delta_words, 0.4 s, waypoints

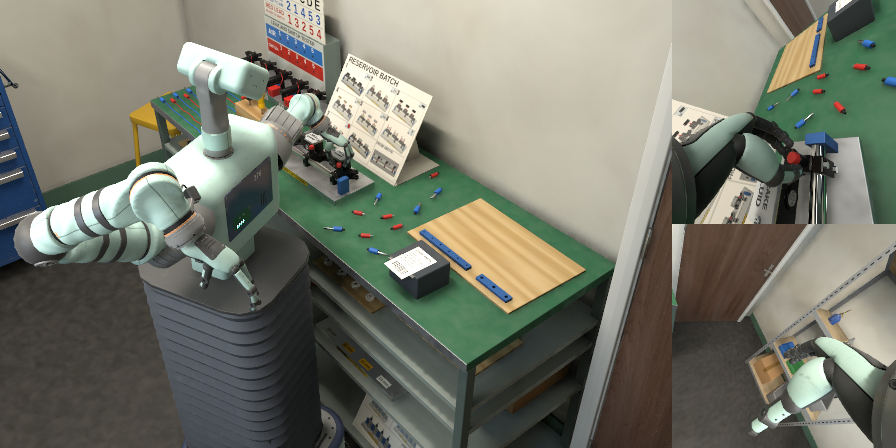R -205 779 854, 0 100 0, 88 0 -47, 81, tips 13 -10 103, 18 89 104, 3 90 105. L -42 1174 1858, 0 100 -1, -98 0 19, 24, tips 13 -21 104, 21 -58 105, 5 -57 105. Base. Camera 1284, -3 60 80, 100 4 0

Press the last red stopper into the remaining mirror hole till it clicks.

R right 0 L down 3 near 1 tipaway 0 close 3t500498500i499502500m500502500 B500500500
